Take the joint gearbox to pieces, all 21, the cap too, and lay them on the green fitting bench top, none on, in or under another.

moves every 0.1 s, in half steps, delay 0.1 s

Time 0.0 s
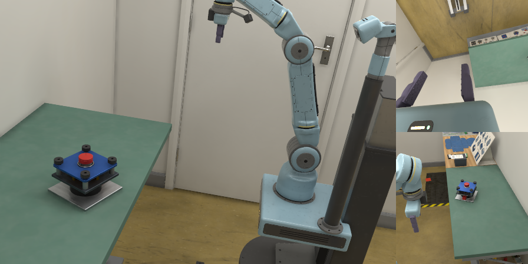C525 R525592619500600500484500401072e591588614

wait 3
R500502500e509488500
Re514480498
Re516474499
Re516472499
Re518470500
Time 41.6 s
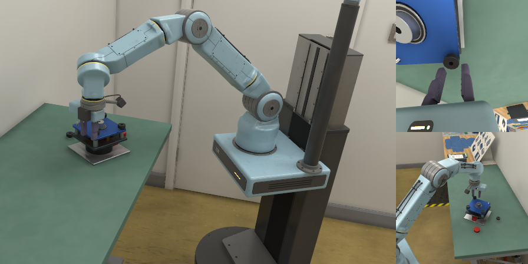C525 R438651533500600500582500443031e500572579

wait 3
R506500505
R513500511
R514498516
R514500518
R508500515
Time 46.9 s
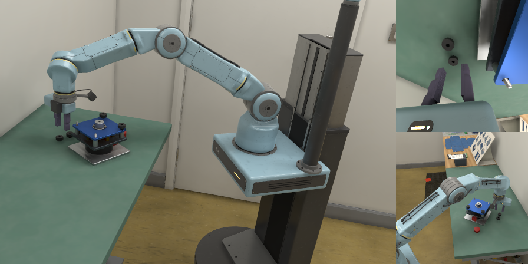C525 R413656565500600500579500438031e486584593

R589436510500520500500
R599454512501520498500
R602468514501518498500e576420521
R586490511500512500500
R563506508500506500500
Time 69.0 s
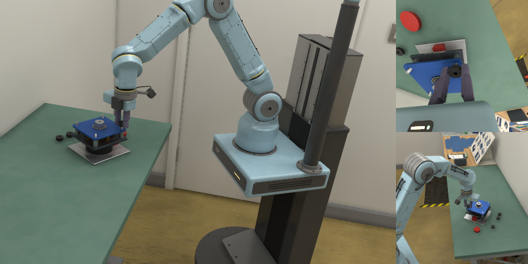C525 R457650556500600500579500439023e515555593

R480470537
R466478566
R456498581
R450518589
R450530589
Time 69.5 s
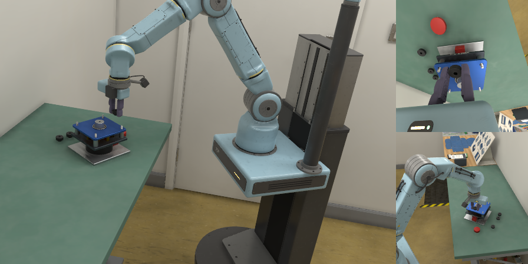C525 R448647573500600500579500439023e512556601

R454546580
R460560574
R470574557
R478582541
R488574521
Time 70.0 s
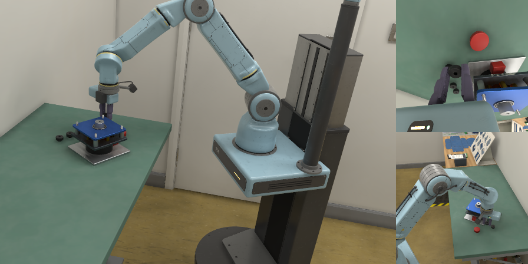C525 R438664590500600500579500439023e501565608

R496554509
R500530500
R501514498
R500506500
R502502501500500500510
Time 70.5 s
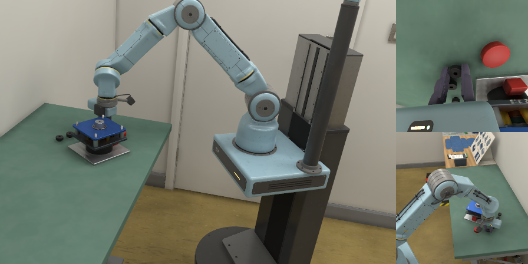C525 R437672591500600500579500439023e497568608

R500502500500500500509
R500500500
hold
hold
hold
hold
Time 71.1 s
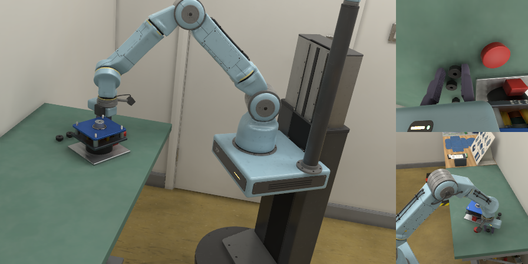C525 R437673591500600500579500439032e497568608

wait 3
R503498499
R504494497
R504470495
R503446495501502503500
R503424484510502512500
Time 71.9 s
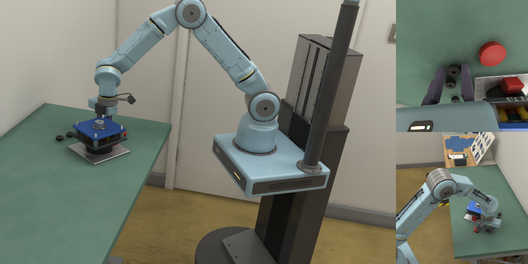C525 R438668590500600500579500438032e500565608

R508418470521502521484
R514426453529502532500e566454446
R515440445536502540500e563462444
R515458443537502543500e553476437
R515472443535502542500e545490426
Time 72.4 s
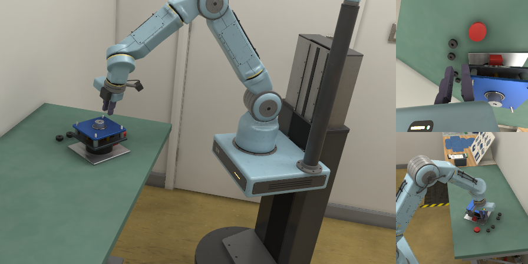C525 R441650580474594524573535441016e516554593

R516478443534502539500
R517482437536502540500
R518486435536502540500
R520492432539502543500
R521494424544502550500
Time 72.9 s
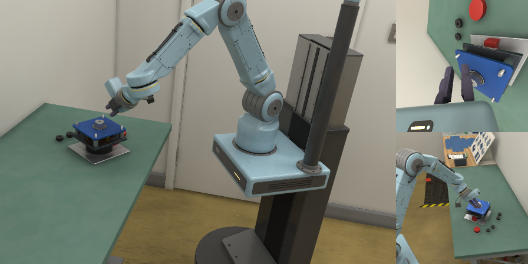C525 R446644564444566551550575458016e526558569

R522500417546502551500
R522506417544504550500
R521522417540502546500
R517538419534502539500
R505548444524502527500
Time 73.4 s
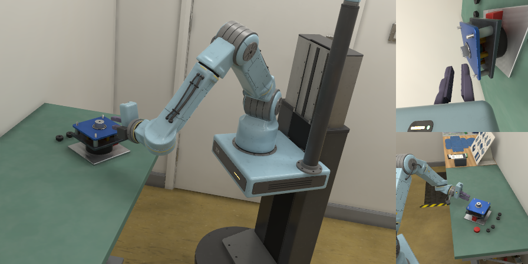C525 R452646543427513567510599491016e533582536

R490550480512502512500
R486534502505500504500
R493516501
hold
hold
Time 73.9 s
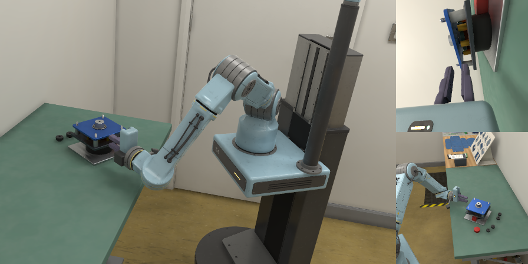C525 R450655538427500568500600500016e532592530

R487500514
R475498528500498500500
R466500534
R467500531
R472500526
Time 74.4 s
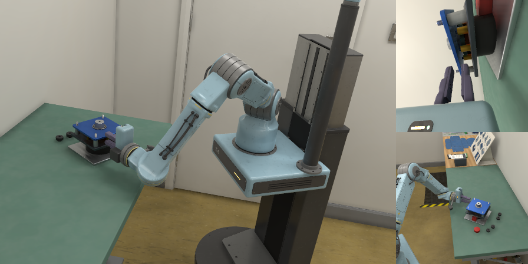C525 R445655543426500568500600500016e527592532

R481498520
R489496508
R496494503
hold
hold
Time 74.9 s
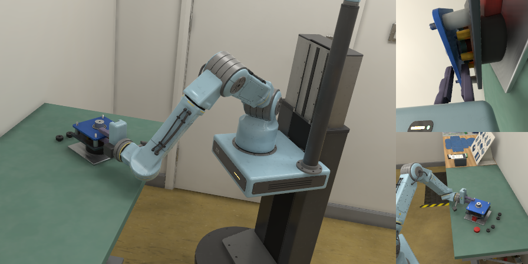C525 R441654547426500568500600500016e526591534

R500500500500500500484
R500500500
hold
hold
hold
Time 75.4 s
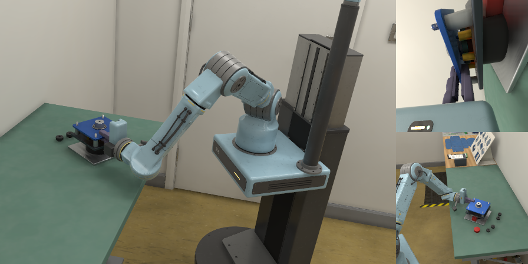C525 R441654547426500568500600500006e526591534

hold
R500498500
R500486500
R500472500
R500464500
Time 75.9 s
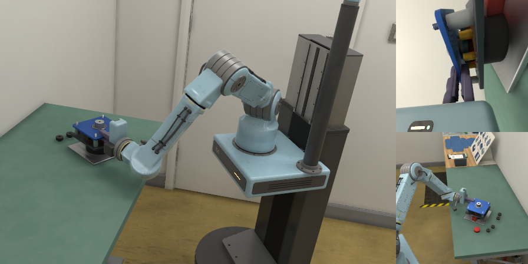C525 R441652547426501568500600500006e527589535

R500462500
R500476500502500501500
R500490500
hold
hold
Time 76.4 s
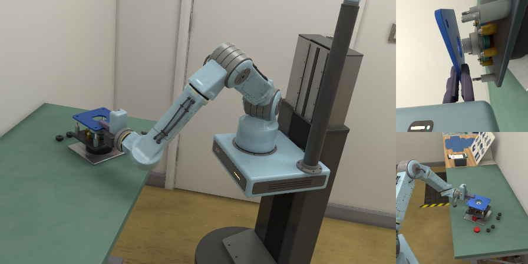C525 R441646547426500568500600500006e528586536

R494484475499498497500e498494504
R489472446496496494500e502490505
R485474421491490487500
R481484406487484480500
R480494399485482477500
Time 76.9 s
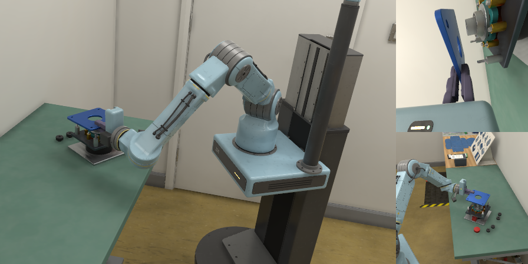C525 R439642534423509564508600495006e528584537

R480506399484480474500
R483522403482480473500
R482536409481480475500
R486560420485482477500
R488576438487484480500
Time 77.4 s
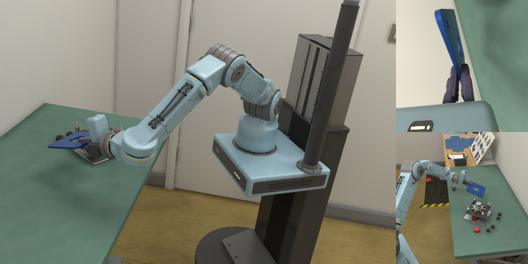C525 R434647508419537546533593483006e522590537

R493574463492490489500
R497556488497496496500
R502538496
R500520500
hold
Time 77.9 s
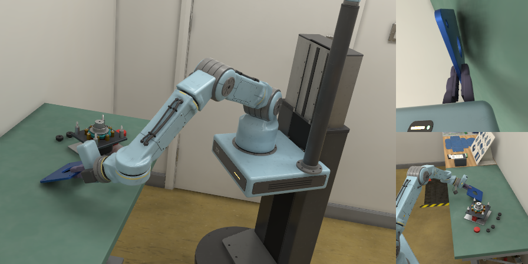C525 R433662501420545539541589481006e518597535

R500502500500500500522
R500502500
hold
hold
hold
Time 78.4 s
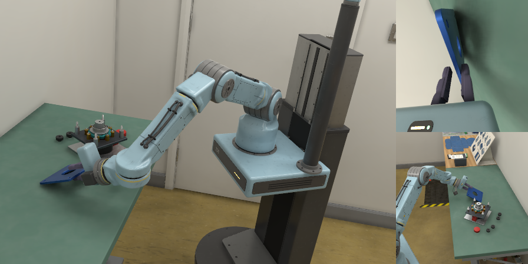C525 R432663501420545539541589480028e518598535

hold
R502502501499500497500
R505510498495500491500
R512520494492500485500
R514524494491500482500
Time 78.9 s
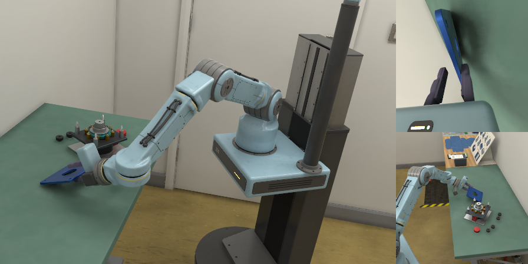C525 R434665500423551538546586478028e517597536

R515526492492500480500
R514524494491500482500
R512520494491500482500
R511514496494500486500
R509510495495500491500
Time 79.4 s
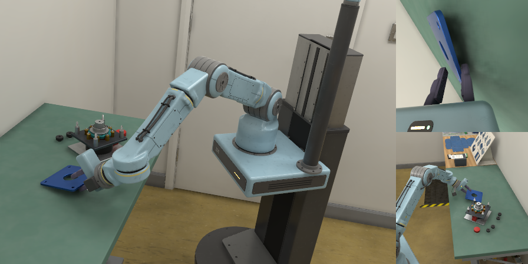C525 R437671499432565533559576472028e514596539

R509506495
R510502494
R515500492
R517500493
hold
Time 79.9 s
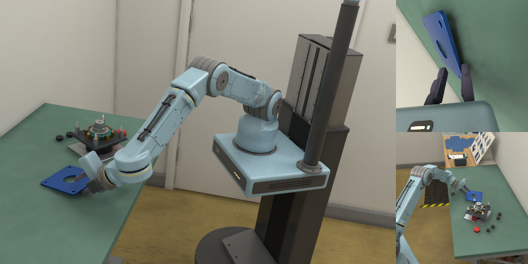C525 R440671497433567533560575471028e515596538

R503498499
Re493500505
hold
R497500501
R500496500
